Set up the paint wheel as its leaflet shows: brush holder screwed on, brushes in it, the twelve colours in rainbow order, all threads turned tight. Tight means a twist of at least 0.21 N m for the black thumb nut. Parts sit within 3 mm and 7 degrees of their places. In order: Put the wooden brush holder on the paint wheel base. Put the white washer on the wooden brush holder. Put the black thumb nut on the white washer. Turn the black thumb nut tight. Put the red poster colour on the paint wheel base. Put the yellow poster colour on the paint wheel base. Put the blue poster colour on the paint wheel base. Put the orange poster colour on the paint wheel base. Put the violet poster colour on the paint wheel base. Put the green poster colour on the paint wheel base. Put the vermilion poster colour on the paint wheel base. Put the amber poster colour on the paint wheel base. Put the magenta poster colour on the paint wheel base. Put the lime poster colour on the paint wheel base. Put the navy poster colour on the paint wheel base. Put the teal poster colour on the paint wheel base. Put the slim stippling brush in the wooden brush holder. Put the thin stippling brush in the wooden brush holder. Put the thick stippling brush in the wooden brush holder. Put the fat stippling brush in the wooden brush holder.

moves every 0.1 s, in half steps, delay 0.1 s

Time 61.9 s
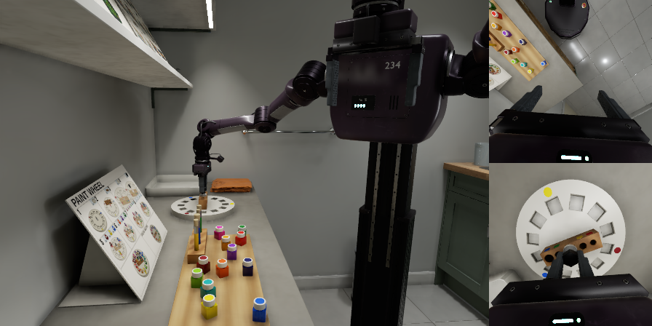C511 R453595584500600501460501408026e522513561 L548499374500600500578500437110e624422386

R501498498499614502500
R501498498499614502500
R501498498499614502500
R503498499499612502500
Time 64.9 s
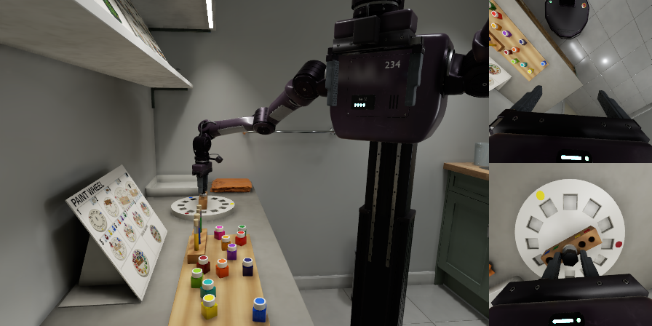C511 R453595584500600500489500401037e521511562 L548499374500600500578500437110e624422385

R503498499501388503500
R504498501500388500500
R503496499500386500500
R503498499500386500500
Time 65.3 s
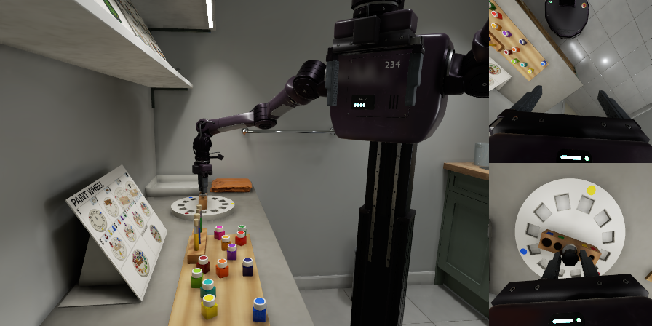C511 R452595584500600500569500428037e521505564 L549499374500600500578500437110e624422385

R503498499502388501500e491480506
R503496499501388503500
R503496499499386502500
R504498501500386500500e487476501
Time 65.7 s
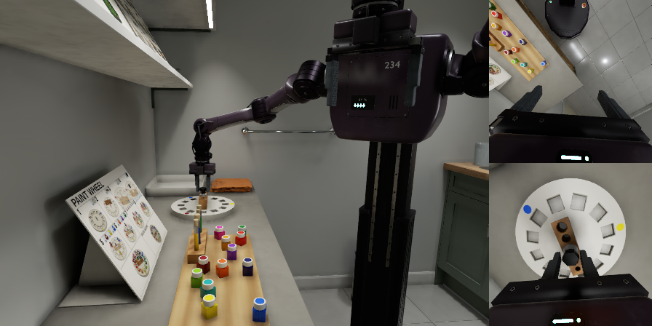C511 R452595584500600500600500507037e520500566 L548499374500600500578500437110e624422385

R504498501500388500500
R503498499500388500500
R503496499501386503500
R503496499499386502500e488474499
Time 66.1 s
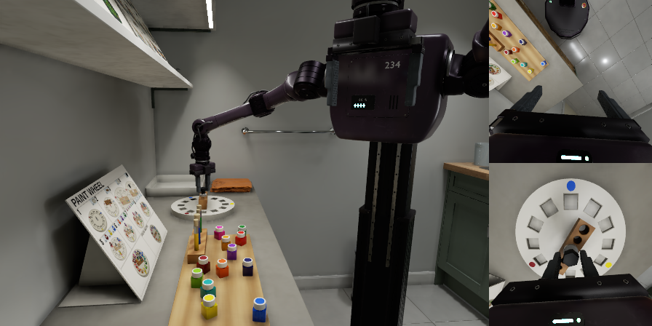C511 R452595583500600500559500581037e518493567 L548499374500600500578500437110e624422385

R504498501500410500500
R504498501500456500500
hold
hold
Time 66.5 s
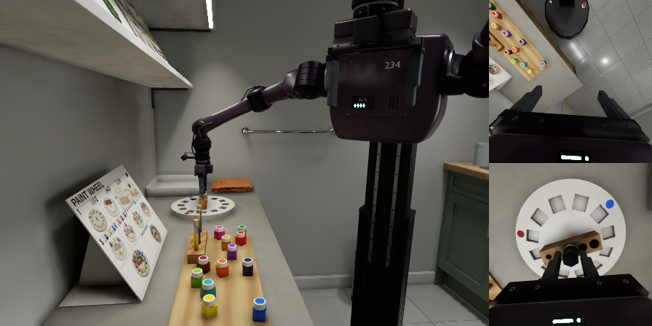C511 R453595584501600500510500600037e516490567 L549499374500600500578500437110e624422385

hold
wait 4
R504496498500500500463
hold
hold
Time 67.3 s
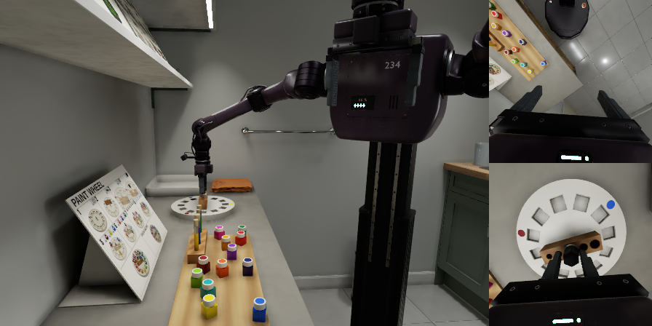C511 R453595583501600500510500599037e516490567 L548499374500600500578500437110e624422385

hold
hold
R504498498499498502500
hold
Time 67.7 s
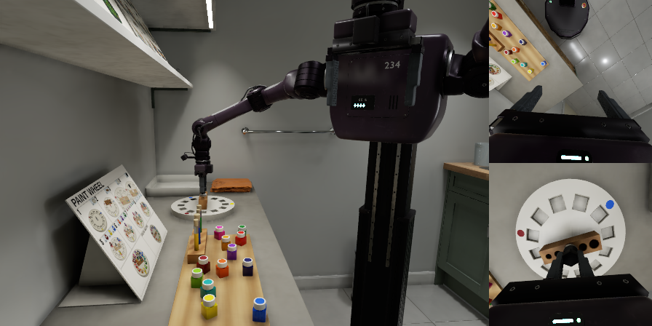C511 R453595584500600500510500600026e517490567 L548498374500600500578500437110e624422385

hold
R502498497500522500500
R502498497500568500500
R502498497499602502500e507534497
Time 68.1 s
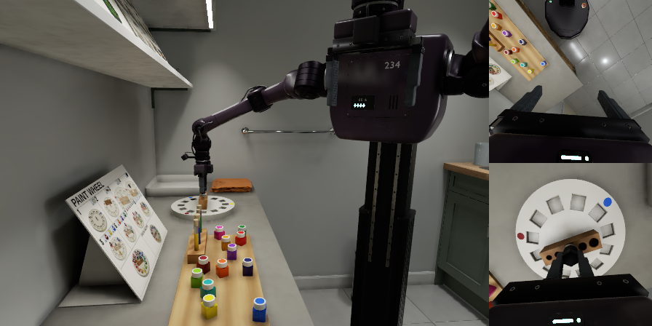C511 R453595584500600500533500594026e517492567 L549499374500600500578500437110e624422385

R504498498500614500500
R504498498500616500500
R502498497500616500500
R502498497500614500500e502534489
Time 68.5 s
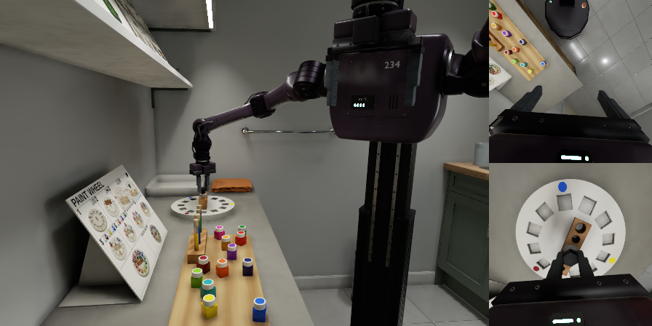C511 R453595584500600500593500535026e519498567 L548498374500600500578500437110e624422385

R502498497500614500500
R504498498500616500500
R504498498500614500500
R504498498498614499500
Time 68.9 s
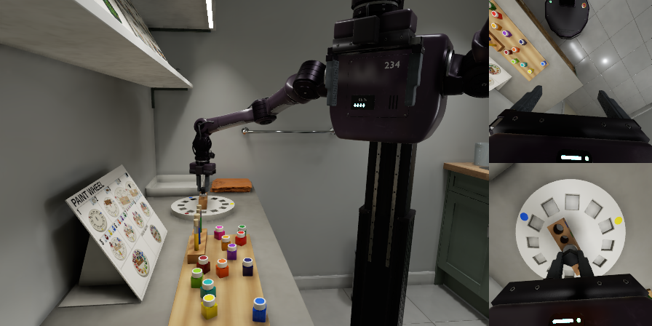C511 R453595584500600500587500451026e521505565 L548498374500600500578500437110e624422385

R504498498497616501500e497528486
R504498498500616500500
R502498497498614499500
R502498497497614501500
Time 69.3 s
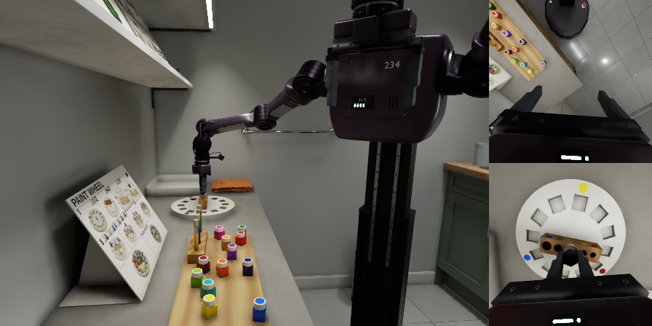C511 R453595584500600500518500402026e521510563 L548498374500600500578500437110e624422385

R502498497499614502500
R504498498499614502500
R504498498499614502500e494524484
R502498497499614502500
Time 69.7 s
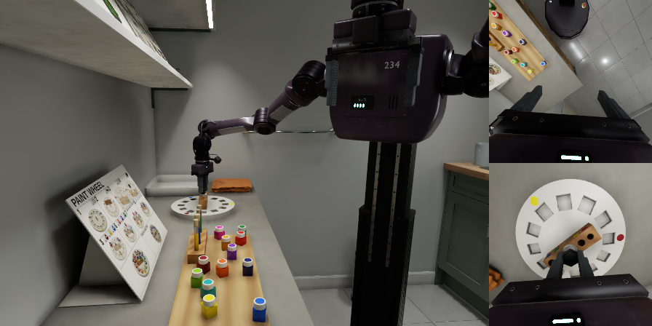C511 R453595584500600500436501423026e522514560 L548499374500600500578500437110e624422385

R502498497499614502500
R502498497499614502500e495510489
R502498497499614502500
R502498497499604502500
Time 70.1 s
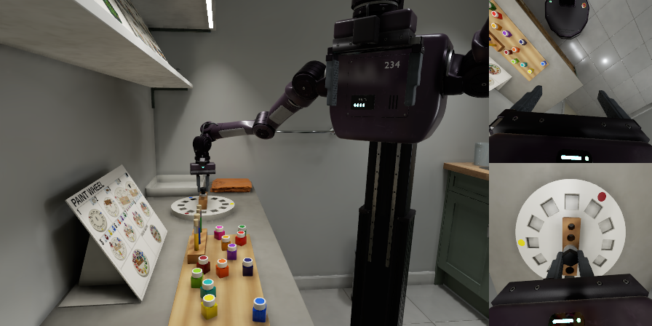C511 R453595584500600500400500500026e522518558 L548498374500600500578500437110e624422385

R502498497499584502500
R502498497499570502500
R501498498499562502500e494530470
R502498497499540502500e493534467
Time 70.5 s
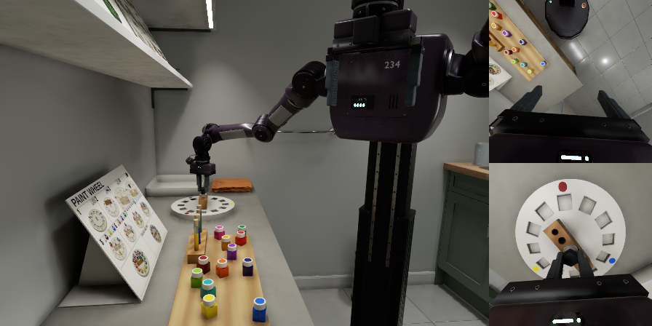C511 R453595584500600500416500554026e521522554 L549498374500600500578500437110e624422385

R502498497499516502500
hold
hold
R503498499500500500500
hold
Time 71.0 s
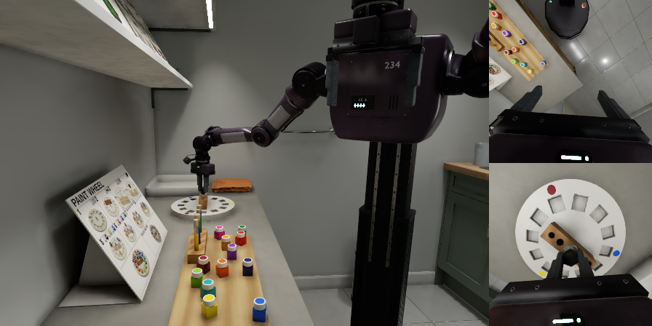C511 R453595584500600500420500561026e521524552 L549498374500600500578500437110e624422385

hold
hold
R503498499500500500500
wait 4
R503498499500500500511
hold
hold
hold
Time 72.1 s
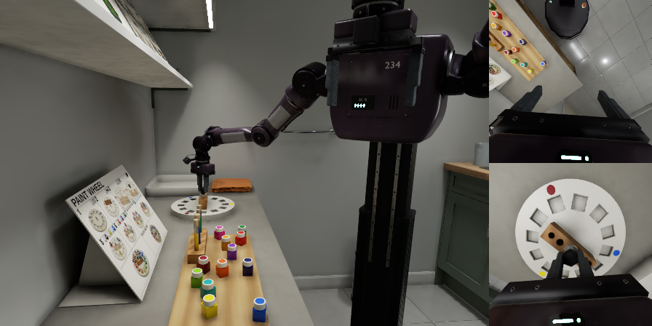C511 R453595584500600500421500561031e521524552 L549499374500600500578500437110e624422385

hold
hold
R503498499499476502500
R503498499499430502500
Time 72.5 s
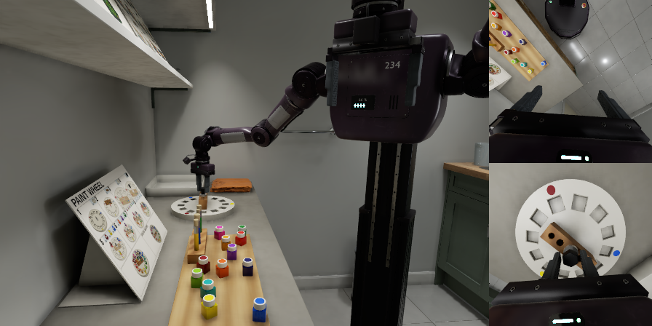C511 R453595584500600500416500555037e521524552 L548499374500600500578500437110e624422385

R504496498500398500500
R503496499500388500500
R503498499499386502500e499462531
R503498499499386502500
